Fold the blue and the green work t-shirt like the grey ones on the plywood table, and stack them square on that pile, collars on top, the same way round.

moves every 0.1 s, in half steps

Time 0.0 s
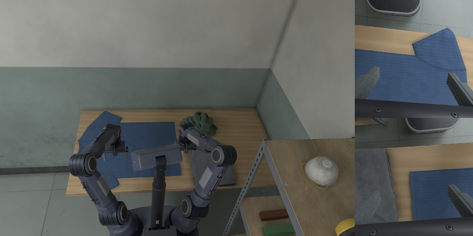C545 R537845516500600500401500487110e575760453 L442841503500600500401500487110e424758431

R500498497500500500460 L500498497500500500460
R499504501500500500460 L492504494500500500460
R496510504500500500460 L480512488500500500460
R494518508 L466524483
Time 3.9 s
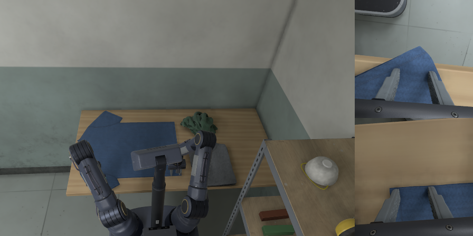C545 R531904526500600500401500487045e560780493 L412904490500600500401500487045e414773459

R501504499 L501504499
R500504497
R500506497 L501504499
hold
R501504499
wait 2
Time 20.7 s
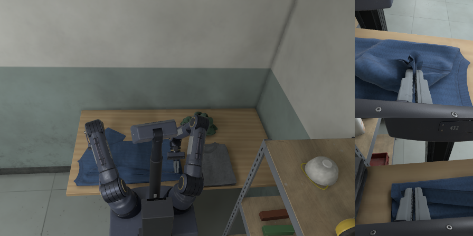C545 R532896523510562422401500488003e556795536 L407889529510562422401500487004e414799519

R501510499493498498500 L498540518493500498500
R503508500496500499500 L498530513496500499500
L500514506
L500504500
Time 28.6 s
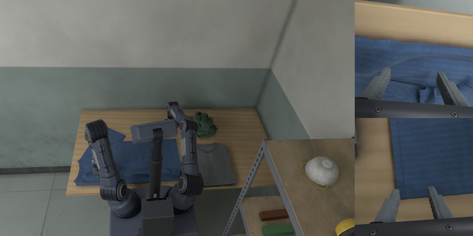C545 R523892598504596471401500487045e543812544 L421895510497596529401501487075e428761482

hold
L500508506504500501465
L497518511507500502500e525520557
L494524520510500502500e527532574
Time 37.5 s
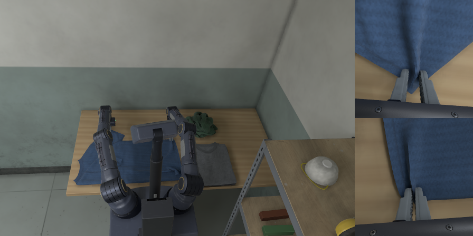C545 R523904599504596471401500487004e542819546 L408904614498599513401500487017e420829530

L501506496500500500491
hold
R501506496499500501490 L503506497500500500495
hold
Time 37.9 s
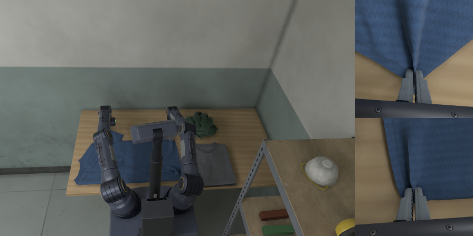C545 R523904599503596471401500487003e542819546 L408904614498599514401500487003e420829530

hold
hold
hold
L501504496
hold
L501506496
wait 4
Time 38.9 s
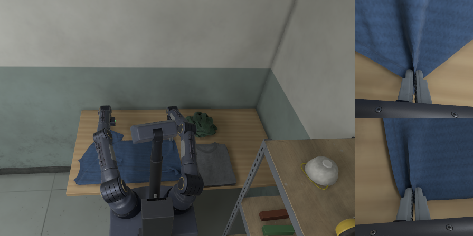C545 R523904599503596471401499487003e542819546 L408904614498599514401500487003e420828530

R500502497506500500500 L501498496504502501500
R501500496511500500500 L503488492510502502500
R500494494518500502500 L503474486517500503500
R502490493523500503500 L503464483523500503500
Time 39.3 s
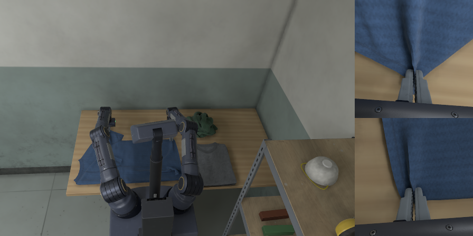C545 R523903599503597478401500487003e544812544 L408902613497598520401499487003e416818527

R502486490525500503500 L505456479525500503500
R502484490528500503500 L505456473527500502500
R502484490531500503500 L505456470528502503500
R502484490531500503500 L503458469527502505500
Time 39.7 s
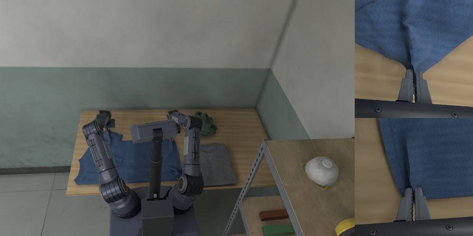C545 R523901597501600498401501488003e548798538 L408893608495592539401500488003e411799517

R502484487531500503500 L506460469525500503500
R502486487530498505500 L508462468524500502500
R502486487530498505500 L506462463525500503500
R503486486530500505500 L506462463525500503500
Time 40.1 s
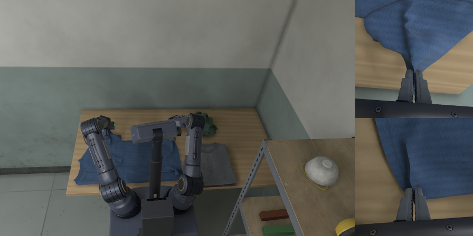C545 R523898595498598520401501487003e550787531 L409885602493583556401500488003e414785508

R503486483531500503500 L506462460525500503500
R502488482530500505500 L505464459525500503500
R502488482530500505500 L506462455525500503500
R503488480530500505500 L505462451524500502500
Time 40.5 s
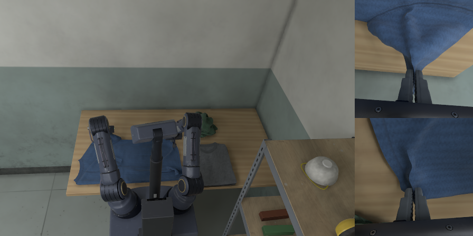C545 R524895591495591542401500487003e542778523 L411877593491571570401500488003e427774503

R500490477530500505500 L504466446523500503500
R500490475530500505500 L502472442520500503500
R503490477530500502500 L505480436514500503500
R505492479530500502500 L507490429507500502500
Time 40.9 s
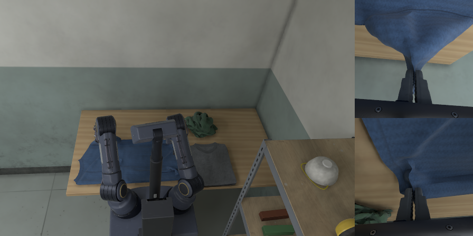C545 R524894587492581557401500487003e519777515 L411871582490561579401500488003e435768498

R505496479525500503500e407538482 L508500425
R505498479523500503500e427538488 L510506424
R503500480520500503500 L508512425497500500500e503490486
R505500482518500502500 L510516424
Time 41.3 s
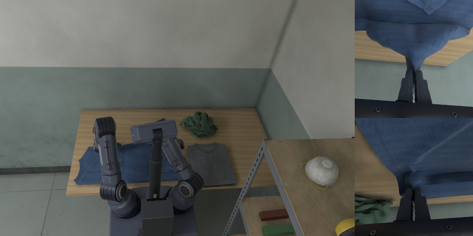C545 R525893582491568572401500487003e502785512 L413872564490560580401500488003e436765492

R503500483516500502500 L510520427496500499500
R503502483513500502500 L508524425494500500500
R503502483508500503500 L507528429494500500500
R503502483507500502500 L507534429493500498500
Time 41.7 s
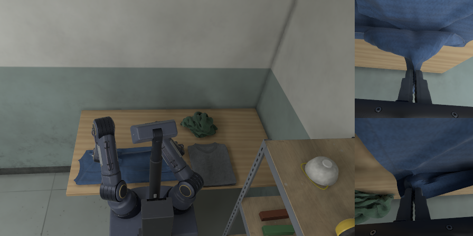C545 R525893578490561578401500487003e496790512 L415877549490562578401500488003e434765491

R503504483 L508542434490500498500
R502504484503500500500 L506550441487500498500
R503504489503500500500 L505552451484500498500e502534548
R503504492 L505552456484500498500
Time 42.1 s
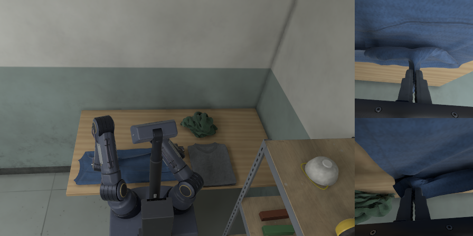C545 R526894576490559580401501487003e494793512 L416888536491569572401500488003e433770499

R502502493501500501500 L505542468489500500500
L503530475492500500500
R501502496 L502516484
hold
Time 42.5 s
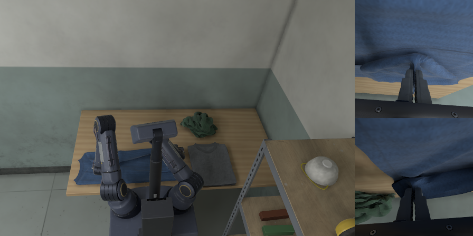C545 R526895575490559580401500487003e493794512 L416895531492574567401500488003e432775506

hold
hold
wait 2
L501500501
hold
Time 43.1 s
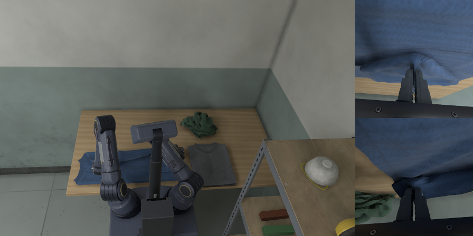C545 R526895575490559580401500487003e493794512 L416895531492574567401500488003e432775506

hold
hold
hold
hold
L501498499
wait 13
R501498499500500500537 L501498499500500500537
hold
hold
hold
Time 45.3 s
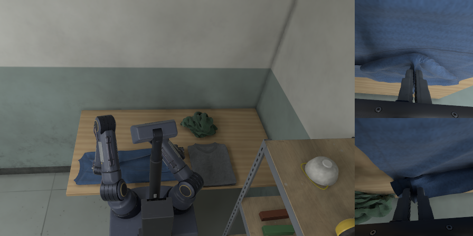C545 R526895575490559580401500487017e493794512 L416895532492574567401500488010e432775506

hold
hold
hold
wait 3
R501498499
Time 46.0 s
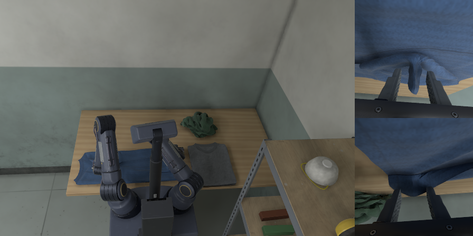C545 R526895575490559580401500487040e494794512 L416895532492574567401500488040e432775506

R501488496494500500500 L501490499496500499500
R502476493489500500500 L503478497490500498500
R502464490482500498500 L503466497486498497500
R503462492476500498500e560418461 L503462497482498498500
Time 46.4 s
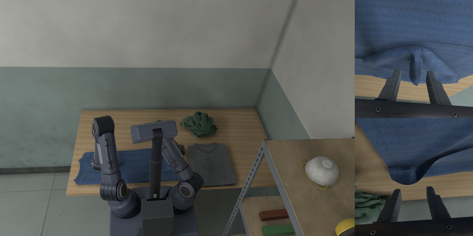C545 R526890574490567574401500487040e499784509 L416890532493579561401500487040e433768496

R500466494472500497500e578418466 L503468500477500497500
R499474499468500495500e601426480 L503480500473500495500
R497486508468500495500 L500490511472500497500
R497494517468500495500 L495496524470500498500
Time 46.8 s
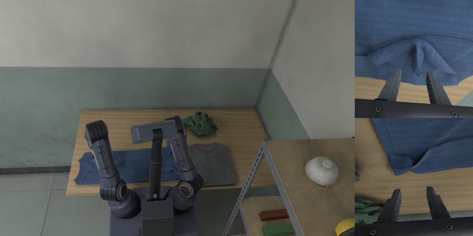C545 R525886574493582557401500487040e519769504 L417886533495589545401501488040e428761481

R494496528468500495500 L491498537470500498500e428518486
R494492534469500494500e645506546 L491498542470498498500e438524508
R494492534470500495500e607524547 L498498544470500495500e459528526
R488496528467500498500e569534548 L499498542470500495500e474528539
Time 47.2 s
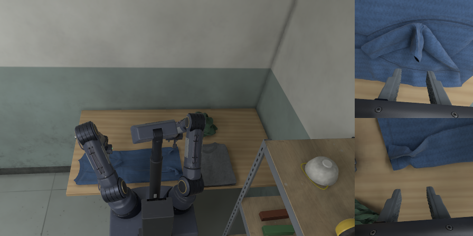C545 R524884581496592540401501487040e546769513 L415886542496596527401500487040e416765481

R488502520466500497500 L500502531473500495500
R491508511466500497500 L500508520475502497500
R496520507466500497500 L500520514476502495500
R497534506466500497500 L501534510477500497500
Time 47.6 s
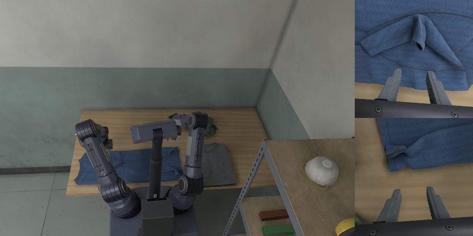C545 R522887585499599513401500487040e551778523 L415889548500600506401501487040e413771490

R497546503466500497500 L500544508477500497500
R497550500468500495500 L500546506477500497500
R500540489469500497500 L502534490476500498500
R502526473472500497500 L503518469476500498500
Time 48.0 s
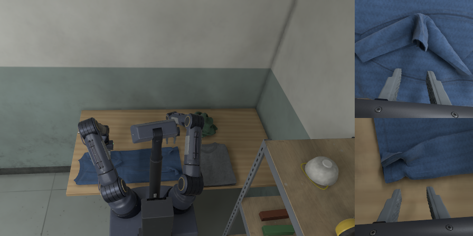C545 R521896584501599488401500487040e549790533 L415897547502599488401500487040e412780502

R506514458477500497500 L508506448479500498500
R508508448483500497500 L508502436484500498500
R509504444490500498500 L509500432487500498500
R508506442493500498500 L509500429
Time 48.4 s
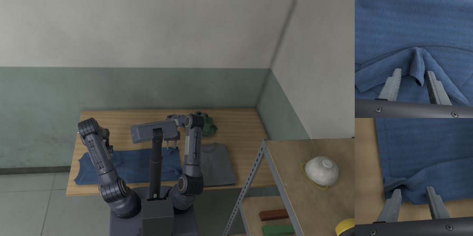C545 R523899574503597477401500487040e549791534 L416898534503597476401500487040e412779501

R506506446 L509502432496500499500
R508506448497500500500 L509502432
R508506448 L508502434
R508506448 L508502434
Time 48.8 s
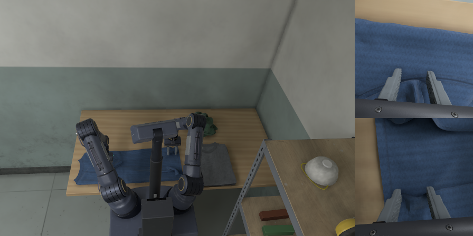C545 R524900562503597475401500487040e551787531 L418899520504597475401501487040e412775496

R506506446 L509500435
R508502445 L509498438
R506482449504500501500 L511482451504500501500
R505460459510500502500 L510464468508500503500
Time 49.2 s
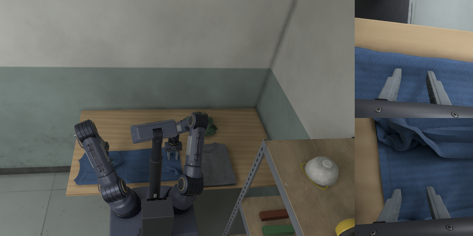C545 R525898552503597478401500487040e553781526 L420897509503597477401500487040e412770489

R505450470510500502500 L512456480510500502500
R503450480510500502500 L511456489510500502500
R502458490508500500500 L510464496508500500500
R502466493506500500500 L507472499506500500500
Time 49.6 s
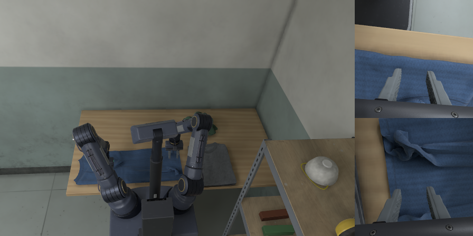C545 R526889548502599485401500487040e555772516 L422889507502599484401500487040e415764477

R500480494 L504484499503500500500
hold
R501500499
hold
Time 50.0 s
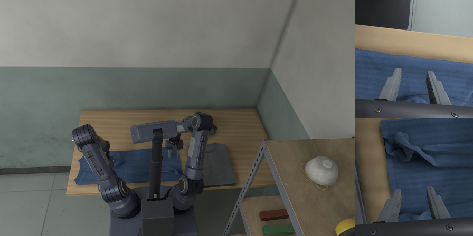C545 R526887548502599485401500487040e556771514 L423887507502599485401500487040e415763474

hold
L500498497
R502498493501500501490 L499496504500500500467
R502498484 L496494515
R503500472 L494494528
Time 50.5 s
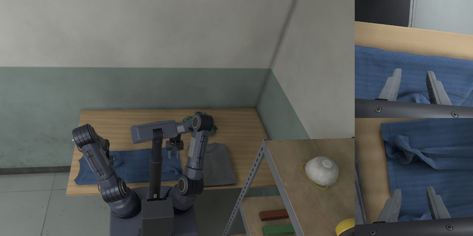C545 R526887546501599486401500487040e556770514 L422887509502599485401500487040e415763475

R503500463501500499500 L491492539497500500500
R505500453 L489490552
R505500448503500500500 L488492559494500500500
R506502446504500501500 L488494562494500500500
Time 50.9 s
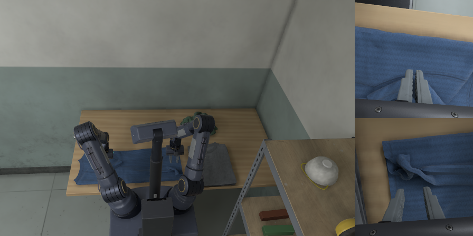C545 R527888536502599487401500487030e557767509 L419885521502598481401500487004e415766481

R506502444504500501500 L489496563493500498500
R506504444504500501500 L488496562492500500500
R508504442504500501500 L488498565492500500500
R508508445504500501500 L489506563492500500500
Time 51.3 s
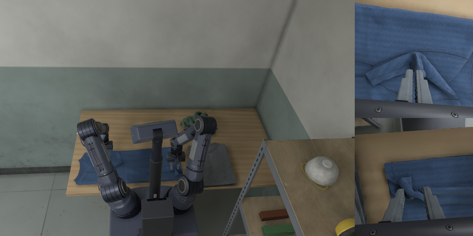C545 R528889524501600491401499487030e558764503 L417885535503597475401500487004e414772492

R506514446506500500500 L492516561490500498500
R506522452506500500500 L494526554490500498500
R505532462506500500500 L494538542487500498500
R503542472507500502500 L497550525484500498500
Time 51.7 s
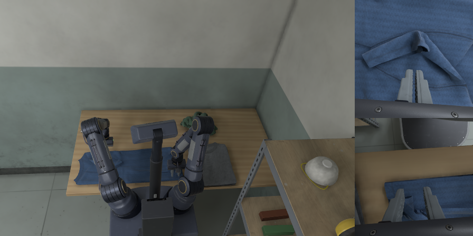C545 R530893516501600495401500487030e555763502 L415890545504595468401500487004e414782506

R502552484510500502500 L499560504480500497500
R500544503513500502500 L502548476482500498500
R498522524516500502500 L506524452
R495504541520500503500 L509504435
